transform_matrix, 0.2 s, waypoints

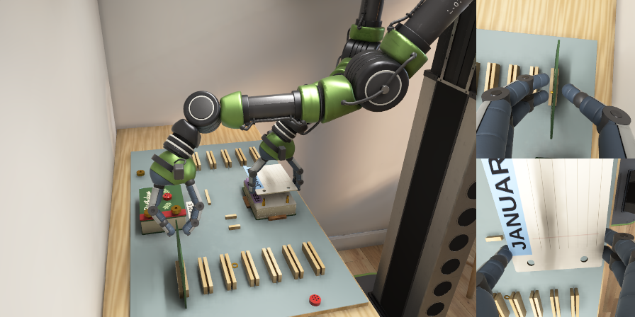R 421 14 914, 0 0 -100, -100 0 0, 104, tips 0 -60 146, 12 61 147, -12 60 147. L 690 217 978, 0 47 -88, 100 0 0, 15, tips 0 17 145, 12 -16 147, -12 -15 146. Base. Camera 726 867 1484, -21 -85 -48, -97 23 1
right matrix: 0.002 -1.000 0.000 0.421 -1.000 -0.002 -0.003 0.014 0.003 0.000 -1.000 0.914; gripper: 0.104; thumb: 0.000 -0.060 0.146; index: 0.012 0.061 0.147; middle: -0.012 0.060 0.147
left matrix: 0.004 1.000 0.002 0.690 0.885 -0.005 0.466 0.217 0.466 0.000 -0.885 0.978; gripper: 0.015; thumb: 0.000 0.017 0.145; index: 0.012 -0.016 0.147; middle: -0.012 -0.015 0.146
base: 0.000 0.000 0.000

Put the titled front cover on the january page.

right matrix: 0.002 -1.000 0.006 0.420 -1.000 -0.002 -0.027 0.015 0.027 -0.006 -1.000 0.903; gripper: 0.089; thumb: 0.000 -0.045 0.147; index: 0.012 0.048 0.148; middle: -0.012 0.049 0.148
left matrix: 0.004 1.000 0.002 0.690 0.885 -0.005 0.466 0.219 0.466 0.000 -0.885 0.956; index: 0.012 -0.016 0.146
